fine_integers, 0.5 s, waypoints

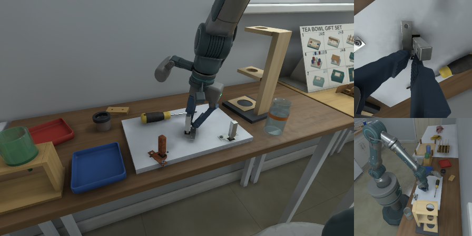R 504 -87 42, 15 10 -98, 80 57 18, 9. Base. Camera 88 210 378, 73 -43 -53, -50 -86 1
50405,-8683,4180,14038,27034,2358,891,0,0,0

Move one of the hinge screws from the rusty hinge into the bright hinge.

50416,-8693,3879,13866,27127,2361,638,9,-16,0
